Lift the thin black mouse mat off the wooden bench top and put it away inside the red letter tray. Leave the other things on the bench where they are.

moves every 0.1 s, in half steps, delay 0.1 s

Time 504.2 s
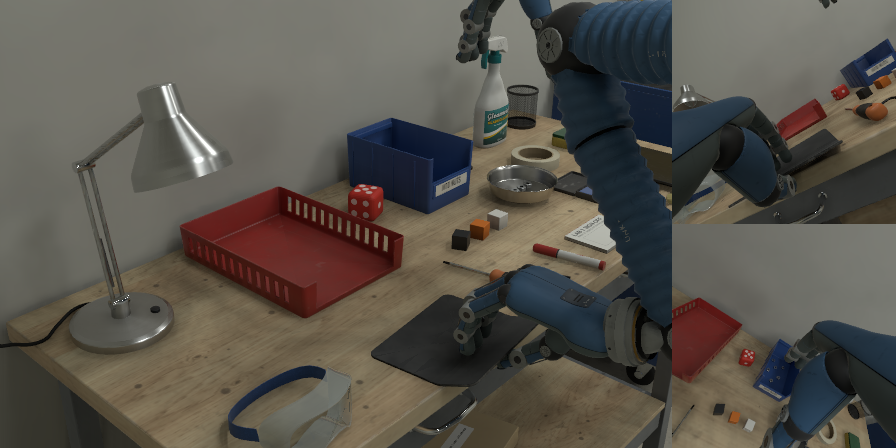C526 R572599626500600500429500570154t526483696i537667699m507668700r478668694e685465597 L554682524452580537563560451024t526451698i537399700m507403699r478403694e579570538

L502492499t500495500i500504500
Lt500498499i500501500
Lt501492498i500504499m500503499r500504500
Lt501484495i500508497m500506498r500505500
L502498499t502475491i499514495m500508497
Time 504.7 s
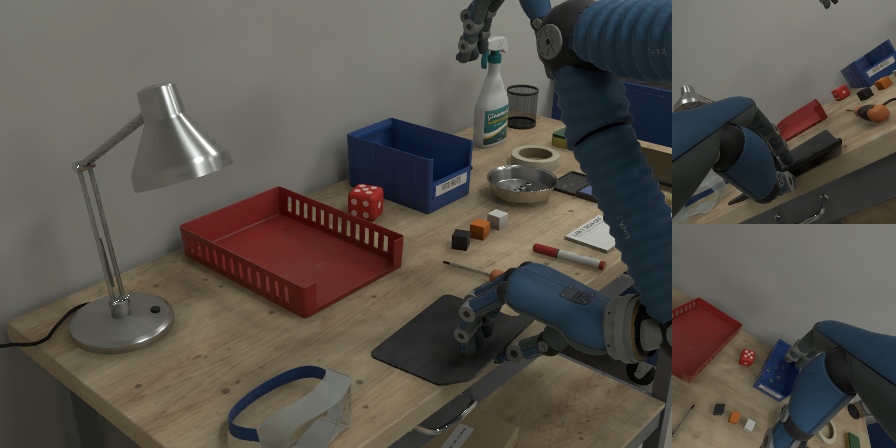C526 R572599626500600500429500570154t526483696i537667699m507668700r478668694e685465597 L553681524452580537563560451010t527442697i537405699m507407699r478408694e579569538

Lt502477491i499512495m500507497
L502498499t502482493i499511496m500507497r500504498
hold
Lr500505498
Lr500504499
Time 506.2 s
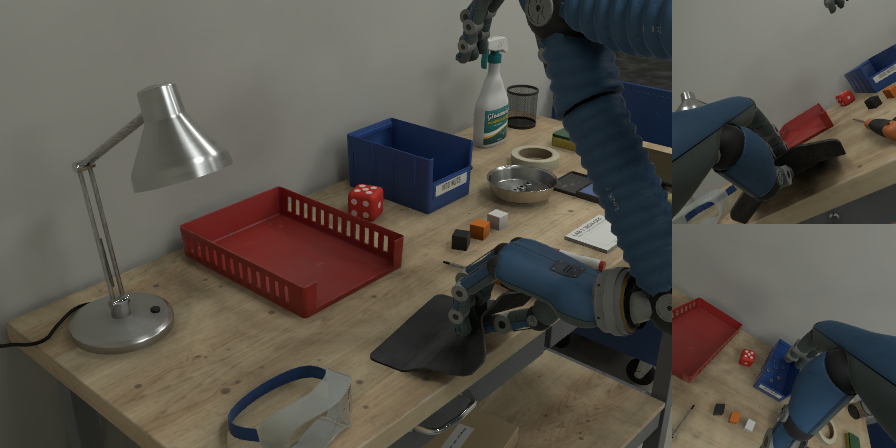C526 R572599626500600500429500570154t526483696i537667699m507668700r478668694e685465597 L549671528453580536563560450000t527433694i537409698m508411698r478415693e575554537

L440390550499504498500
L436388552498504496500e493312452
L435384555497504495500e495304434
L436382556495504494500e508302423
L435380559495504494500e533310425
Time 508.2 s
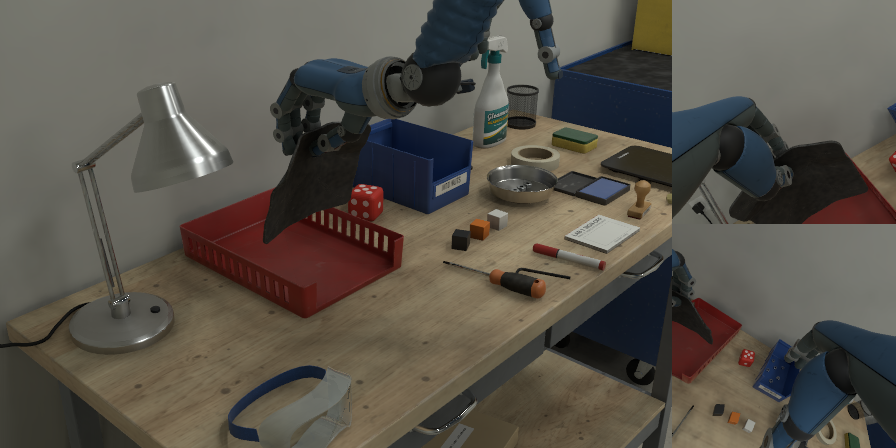C526 R571599626500600500429500570154t526483696i537667699m507668700r478668694e685465596 L483623591463586535562550440000t527433694i537410698m507411698r478415693e574490514

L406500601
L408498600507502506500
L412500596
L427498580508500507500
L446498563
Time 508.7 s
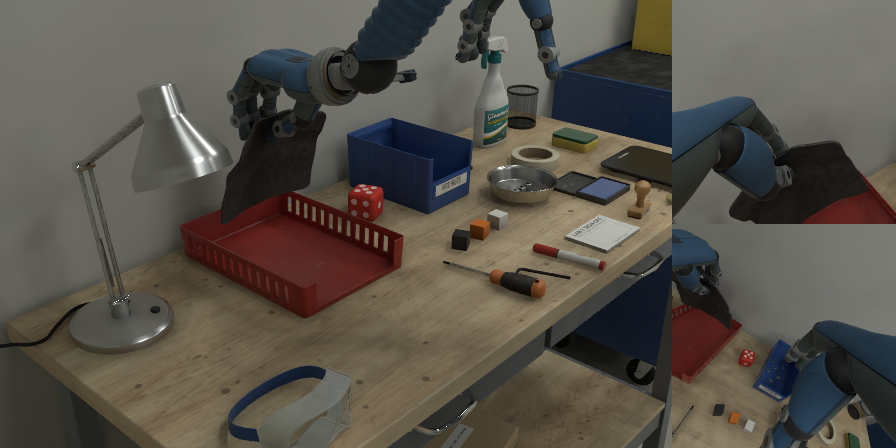C526 R571599626500600500429500570154t526483696i537667699m507668700r478668694e685464596 L462624613464586536561551439000t527433694i537410698m507411698r478415693e563508517

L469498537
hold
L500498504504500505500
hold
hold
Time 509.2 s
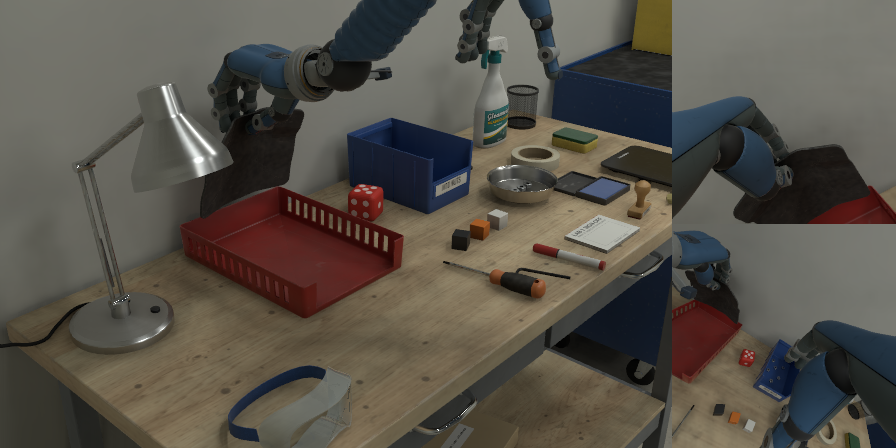C526 R572599626500600500429500570154t526483696i537667699m507668700r478668694e685464596 L455624619462584538559554440000t527434695i537410698m507411698r478415692e561513518

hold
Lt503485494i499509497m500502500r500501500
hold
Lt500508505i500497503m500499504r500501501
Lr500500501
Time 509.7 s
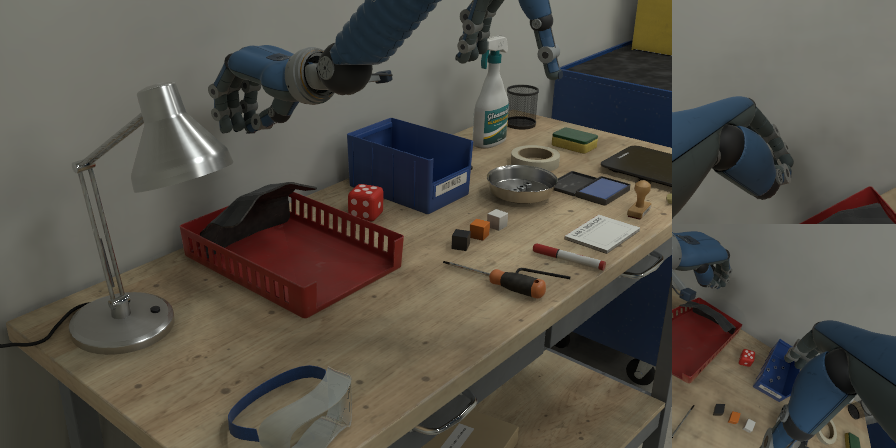C526 R571599626500600500429500570154t526483696i537667699m507668700r478668694e685465597 L455624620461584538559554440000t527429693i537412697m507416697r478415692e561513518

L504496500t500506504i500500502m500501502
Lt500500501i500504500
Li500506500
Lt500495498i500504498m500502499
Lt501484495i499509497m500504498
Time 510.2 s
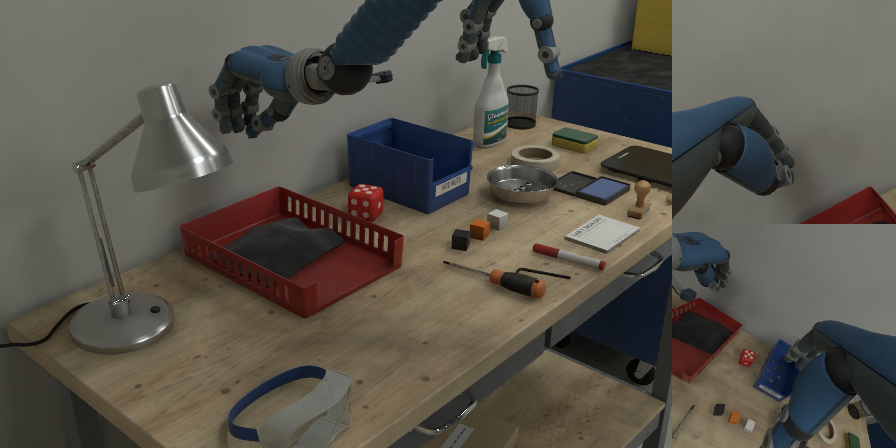C526 R571599626500600500429500570154t526483696i537667699m507668700r478668694e685464597 L455624620461584538559554440000t527435698i537413700m507416699r478415693e561514519

Lt503475491i499513495m500507497
Lt502483494i499509496m500504498
Lt501492497i500505498m500501499
Lt500499499i501502499m500499500
Lt500502500i501500500m500499501
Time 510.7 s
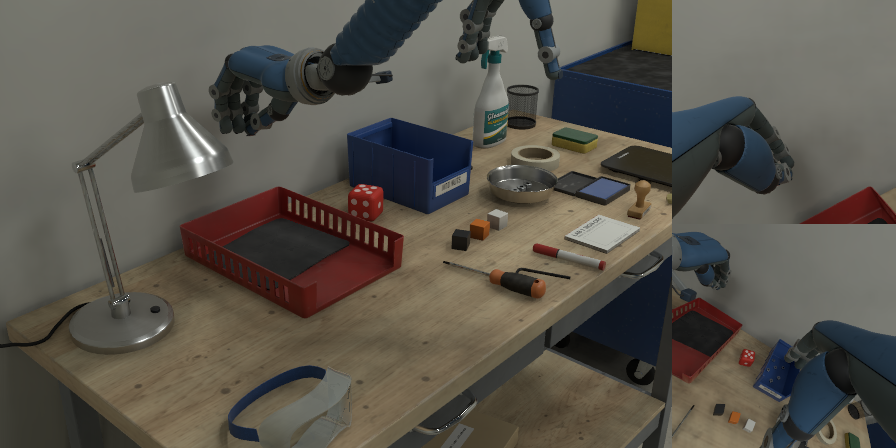C526 R571599626500600500429500570154t526483696i537667699m507668700r478668694e685464597 L455624620461584538559555440000t526432697i537413700m507418698r478415693e561514519

L513496490499500498500t500505500i500498500m500496501r500497500
L529496473t500514501i500489501m500487502r500488501
L552494451496500495500t500521502i500481501m500480501r500485500
L577494429492500493500t500522501i500482500m500486499r500480500
L594494412489500492500m500487499r500488500
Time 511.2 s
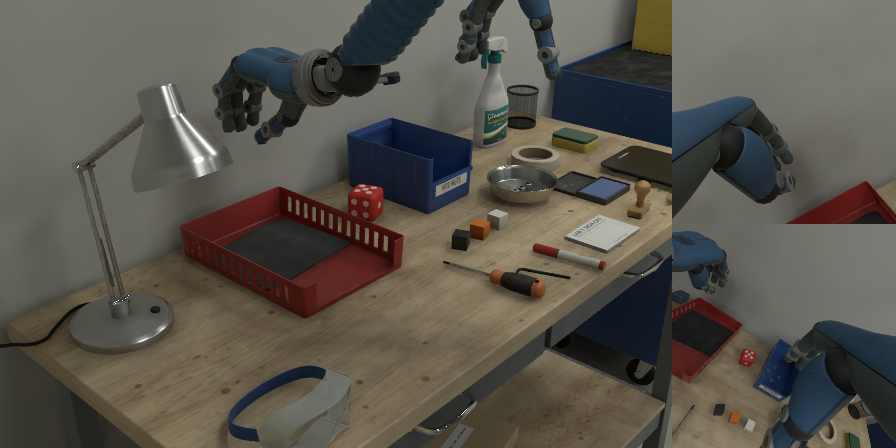C526 R571599626500600500429500570154t526483696i537667699m507668700r478668694e685464597 L460624615462584538560554440023t526449698i538399700m507402700r478403694e562510518

L603496403488500488500m500492500r500492500
L606498400488502488500e532430478
L606498402487502486500t501500500e530432475
L606498402486502484500
L605498403486500484500
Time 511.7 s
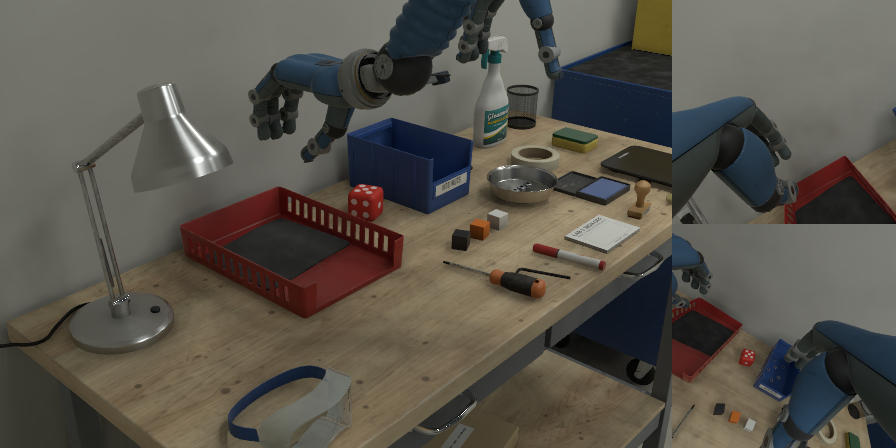C526 R572599626500600500429501570154t526483696i537667699m507668700r478668694e685465597 L482624594467589532563546437041t526459698i537392700m507392700r478392694e572490513

L594498412487500486500
L578500426488502488500
L554500450
hold
hold
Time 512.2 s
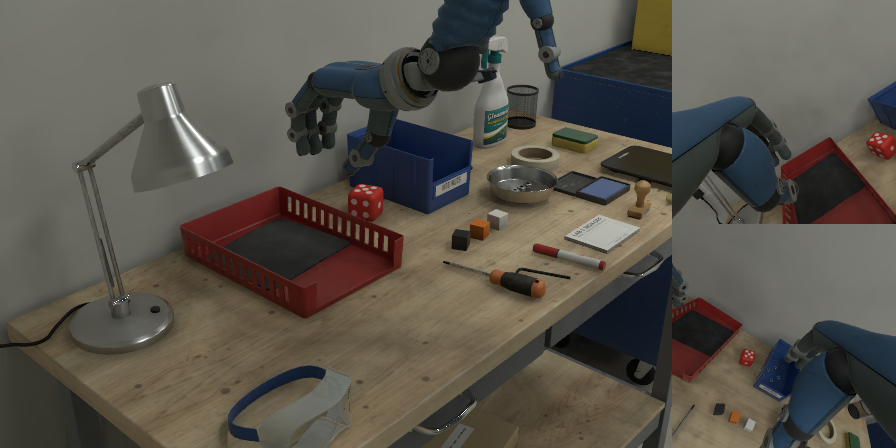C526 R572599626500600500429500570154t526483696i537667699m507668700r478668694e685465597 L496624580472592528565540435041t527458698i537392700m507392700r478392694e577481509

hold
hold
hold
L505494497
hold
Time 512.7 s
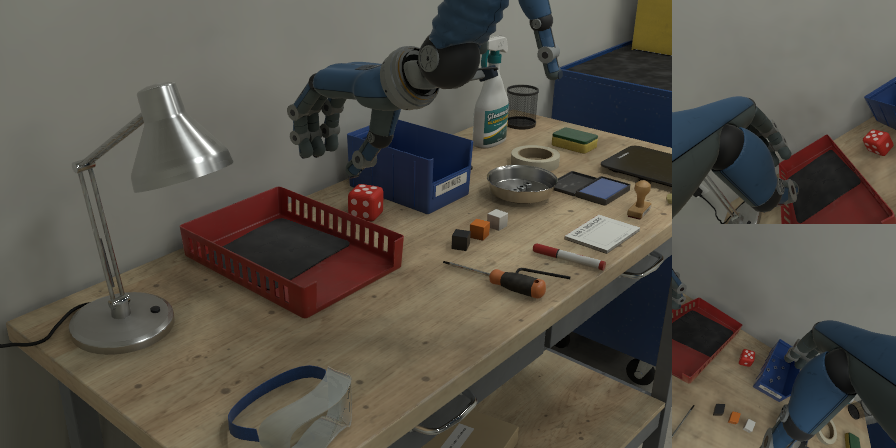C526 R571599626500600500429500570154t526483696i537667699m507668700r478668694e685465597 L496624580473593526565538434041t527458698i537392700m507392700r478392694e577480508

L506494499
hold
L506496499
hold
hold
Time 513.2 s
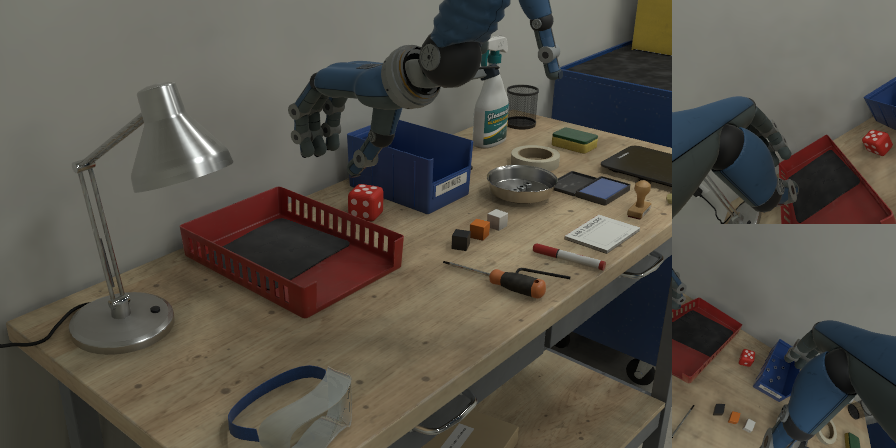C526 R571599626500600500429500570154t526483696i537667699m507668700r478668694e685465597 L497624580473593526565537434041t527458698i537392700m507392700r478392694e577480508

hold
hold
hold
hold
hold
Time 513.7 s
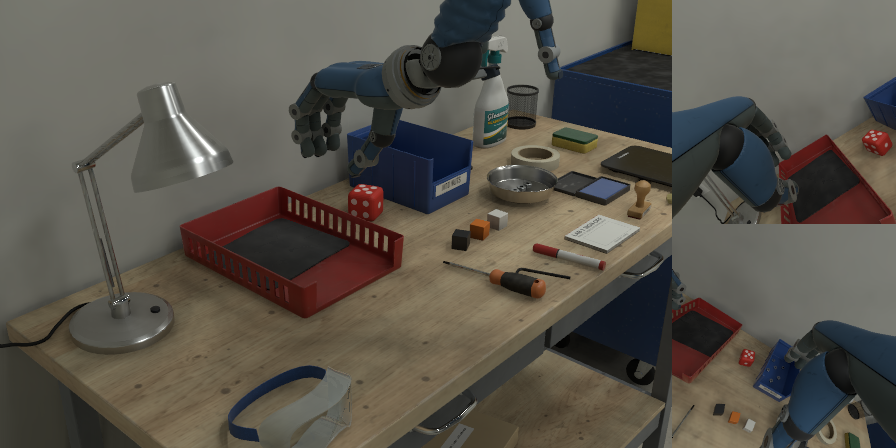C526 R571599626500600500429500570154t526483696i537667699m507668700r478668694e685465597 L497624580473593526565538434041t527458698i537392700m507392700r478392694e578480508

hold
hold
hold
hold
hold
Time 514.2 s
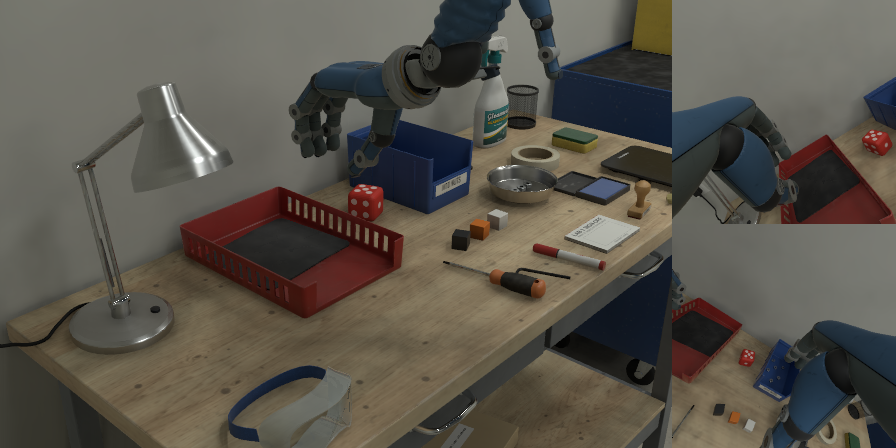C526 R571599626500600500429500570154t526483696i537667699m507668700r478668694e685465597 L497624580473593526565538434041t527458698i537392700m507392700r478392694e578480508

done
